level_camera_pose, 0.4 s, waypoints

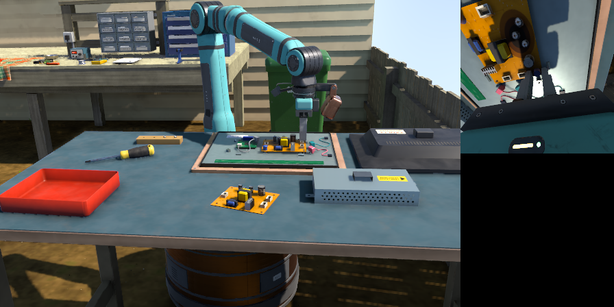R 209 404 1283, 0 100 0, 14 0 99, 19. Base. Camera 1296, -1 33 94, 100 4 0
R552601571500600500514500599019 B500500500

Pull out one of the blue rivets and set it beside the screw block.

R552603571
